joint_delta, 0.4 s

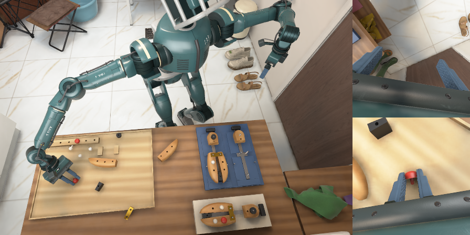R joints 102 98 -129 46 -34 67 -93, 279 -731 786, 52 24 -82, 41 -91 0, 23. L joints 108 80 -85 127 -73 106 -107, 317 322 981, -1 0 -100, -39 92 0, 110. Torso joints 301. Base. Camera 666 -434 1756, -39 25 -89, 51 86 2

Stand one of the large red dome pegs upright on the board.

R498500503502496498502515 B500500500
